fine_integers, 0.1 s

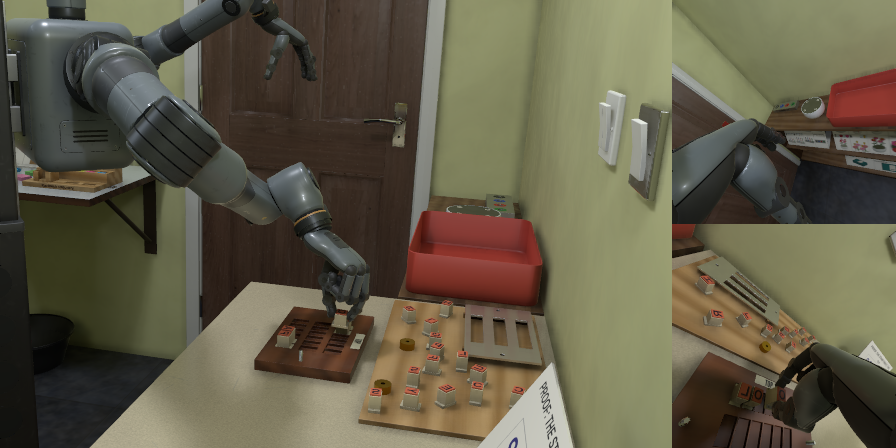R 365 -436 66, -14 -10 -99, 43 -90 3, 5, tips 16 32 123, 25 62 124, 6 45 63, -13 42 57. L 588 148 413, 0 0 -100, -100 0 0, 96, tips 17 13 122, 29 -106 123, 6 -107 125, -18 -107 121. Camera -250 -1318 506, 54 80 -26, 83 -55 5
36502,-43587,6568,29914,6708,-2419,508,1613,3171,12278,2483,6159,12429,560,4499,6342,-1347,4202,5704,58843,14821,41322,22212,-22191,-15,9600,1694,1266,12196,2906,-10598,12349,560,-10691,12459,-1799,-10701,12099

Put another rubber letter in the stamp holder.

36520,-43523,5269,30505,6723,-2038,0,1881,4438,11933,2390,4847,11973,560,4502,6333,-1336,4206,5697,58799,14774,41358,22216,-22198,-14,9600,1694,1266,12196,2906,-10598,12349,560,-10690,12459,-1799,-10701,12100
